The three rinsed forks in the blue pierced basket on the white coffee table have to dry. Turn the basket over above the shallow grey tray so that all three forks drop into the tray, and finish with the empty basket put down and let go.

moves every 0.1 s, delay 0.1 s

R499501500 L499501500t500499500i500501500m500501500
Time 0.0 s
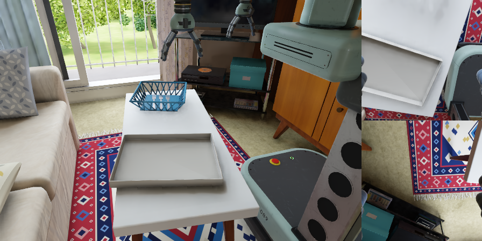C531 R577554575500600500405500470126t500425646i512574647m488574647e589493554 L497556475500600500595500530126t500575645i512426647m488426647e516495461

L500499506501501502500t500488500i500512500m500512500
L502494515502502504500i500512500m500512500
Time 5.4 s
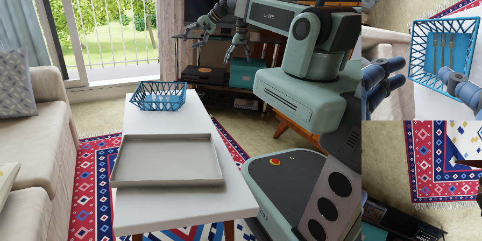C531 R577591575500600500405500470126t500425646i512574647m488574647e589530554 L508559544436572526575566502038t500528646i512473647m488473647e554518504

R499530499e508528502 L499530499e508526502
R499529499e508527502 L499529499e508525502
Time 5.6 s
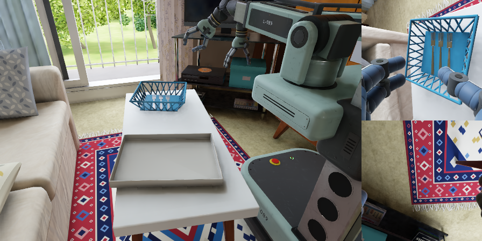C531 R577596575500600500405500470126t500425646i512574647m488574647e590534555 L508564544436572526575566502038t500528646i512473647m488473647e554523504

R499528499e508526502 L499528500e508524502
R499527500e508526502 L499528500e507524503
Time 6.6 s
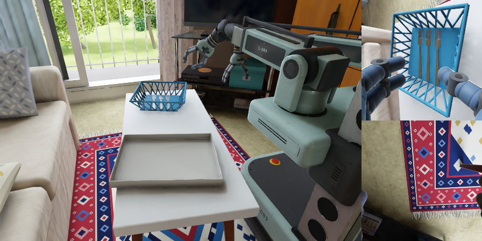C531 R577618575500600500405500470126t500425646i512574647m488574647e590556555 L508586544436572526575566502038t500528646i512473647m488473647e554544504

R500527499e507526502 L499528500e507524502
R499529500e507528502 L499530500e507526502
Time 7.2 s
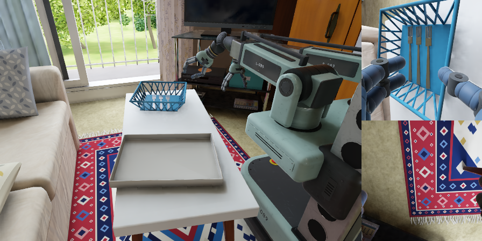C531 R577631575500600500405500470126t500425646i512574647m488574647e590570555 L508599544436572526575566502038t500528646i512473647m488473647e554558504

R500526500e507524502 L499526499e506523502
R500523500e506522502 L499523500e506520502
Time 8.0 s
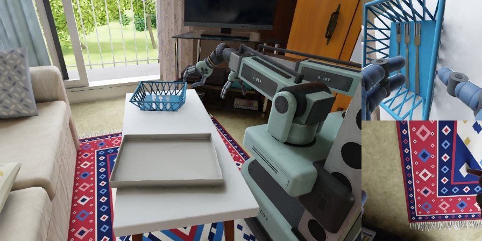C531 R577642576500600500405500470126t500425646i512574647m488574647e590581555 L508610544436572526575566502038t500528646i512473647m488473647e554569504

hold
L497514498500499503500
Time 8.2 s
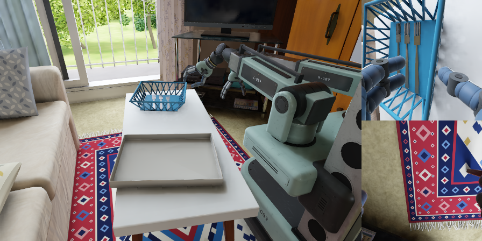C531 R577642576500600500405500470126t500425646i512574647m488574647e590581555 L508610544436572526575566502038t500528646i512473647m488473647e554569504

L493526496501498507500
L490536496501498510500
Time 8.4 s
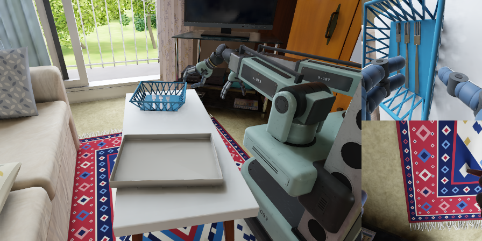C531 R577642575500600500405500470126t500425646i512574647m488574647e590581555 L508612544435571526574567502038t500528646i512473647m488473647e554570504

L488538496502497512500t500495500i500505500m500505500
L488534498501498511500
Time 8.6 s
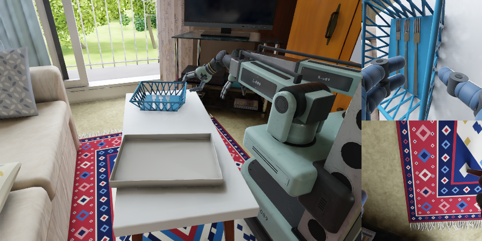C531 R577642575500600500405500470126t500425646i512574647m488574647e590581555 L506618543430567525570571504037t500528646i512473647m488473647e555576504

L489530499501498510500t500495500i500506500m500506500
L491523500501499507500t500495500i500506500m500506500
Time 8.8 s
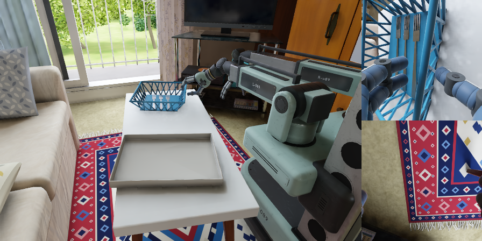C531 R577642576500600500405500470126t500425646i512574647m488574647e590581555 L504623543426562525565576505030t500524646i512477647m488477647e556583504

L493518500501499505500t500497500i500502500m500502500
R500501499 L495511500t500492497i500506498m500506498
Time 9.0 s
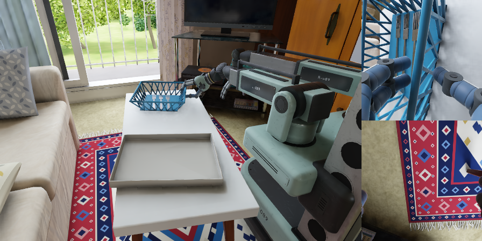C531 R577642576500600500405500470126t500425646i512574647m488574647e590581555 L502626543423559525562578506024t500521646i512480647m488480647e556588504

L497506500t500499500i500501500m500501500
Lt500493498i500506498m500506498
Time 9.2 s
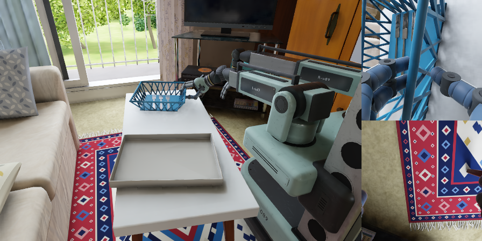C531 R577642575500600500405500470126t500425646i512574647m488574647e590581555 L501628543422558525561579507018t500517644i512483646m488483646e556590504

Lt500498502i500503501m500503501
Lt500497501i500504501m500504501
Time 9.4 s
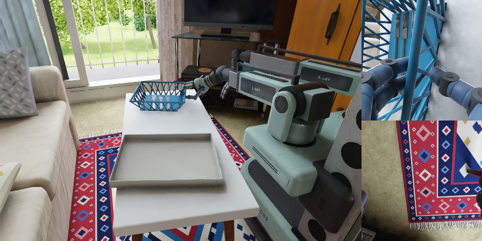C531 R577642575500600500405500470126t500425646i512574647m488574647e590581555 L501628543422558525561579507014t500515644i512485646m488485646e556591504

Lt500498501i500503501m500503501
Lt500495500i500505500m500505500
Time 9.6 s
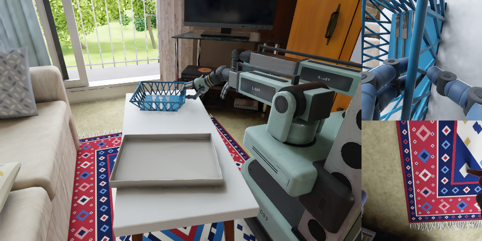C531 R577642575500600500405500470126t500425646i512574647m488574647e590581554 L501628543422558525561579507011t500514645i512486647m488486647e556591504

Lt500495500i500506500m500506500
Lt500495500i500505500m500505500
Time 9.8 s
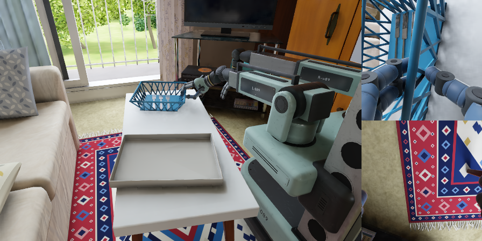C531 R577642575500600500405500470126t500425646i512574647m488574647e590581554 L501628543422558525561579507006t500512645i512489647m488489647e556591504

Lt500495500i500506500m500506500
Lt500493497i500506497m500506497
Lt500481489i500515492m500515492
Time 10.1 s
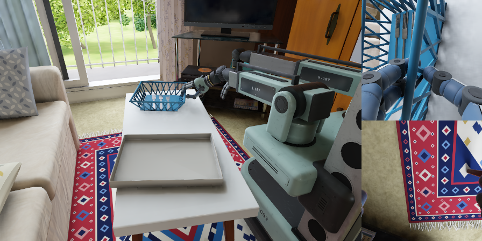C531 R577642575500600500405500470126t500425646i512574647m488574647e590581555 L501628543422558525561579507001t500510646i512491648m488491648e556590504

Lt500471480i500523486m500524486
L500500500500500501500t500470479i500525485m500525485
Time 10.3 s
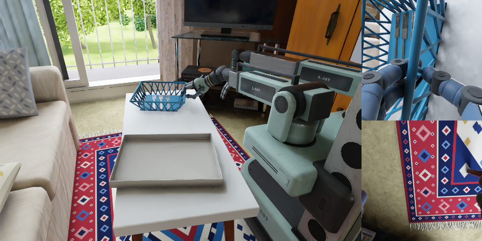C531 R577642575500600500405500470126t500425646i512574647m488574647e590581554 L501628543422558525561579507000t500508645i512492646m488492647e556591504

L500493500500499502500i500526485m500526485
L500484500
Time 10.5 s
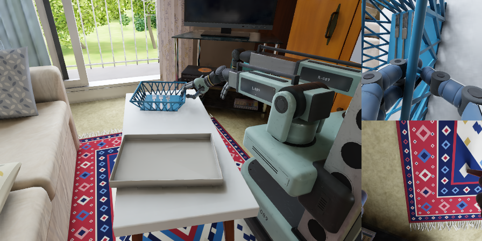C531 R577642575500600500405500470126t500425646i512574647m488574647e590581555 L501628543422558525561579507000t500507644i512493646m488492646e556591504

L500472499501499504500
L500463497501499505500t500472481
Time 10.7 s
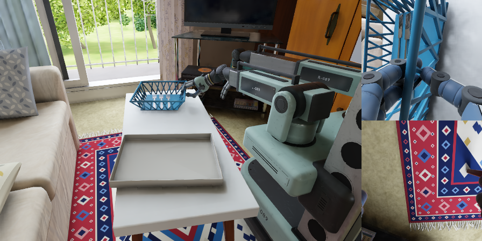C531 R577642575500600500405500470126t500425646i512574647m488574647e590581555 L501625543421557524560580507000t500507644i512492646m488492646e556589505

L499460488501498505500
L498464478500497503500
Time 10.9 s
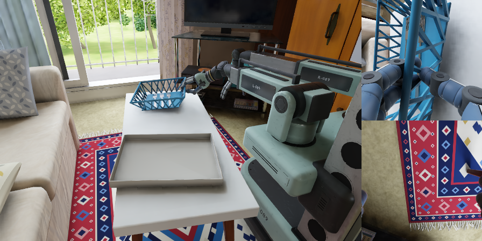C531 R577642575500600500405500470126t500425646i512574647m488574647e590581555 L501619543420555524558581508000t500505642i512491647m488492647e557586504

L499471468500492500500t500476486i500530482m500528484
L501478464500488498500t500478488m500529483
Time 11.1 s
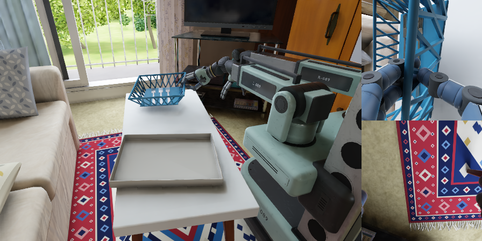C531 R577642575500600500405500470126t500425646i512574647m488574647e590581555 L501613539419554523557582509000t500503641i512490648m488491647e558581502

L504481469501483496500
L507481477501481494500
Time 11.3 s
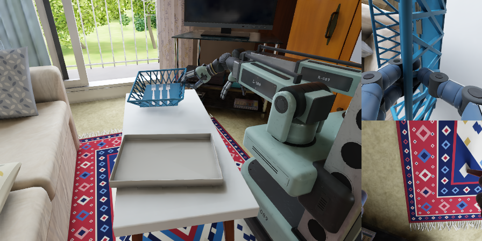C531 R577642575500600500405500470126t500425646i512574647m488574647e590581555 L501609533419556517558580513000t500503641i512491648m488491647e558577499

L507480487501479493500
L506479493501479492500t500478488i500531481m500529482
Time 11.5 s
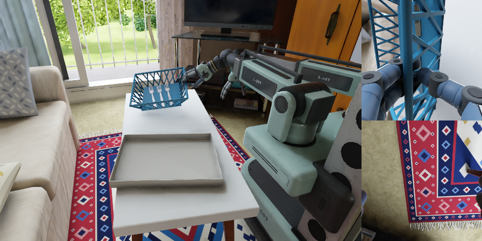C531 R577642575500600500405500470126t500425646i512574647m488574647e590581555 L502606529420559509560578520000t500503641i512490648m488491647e558574499

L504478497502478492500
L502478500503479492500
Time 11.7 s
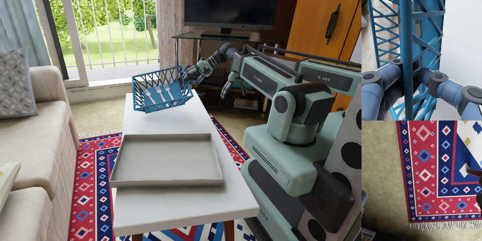C531 R577642575500600500405500470126t500425646i512574647m488574647e590581555 L504603528423563500561574528000t500503641i512490648m488491647e558569503

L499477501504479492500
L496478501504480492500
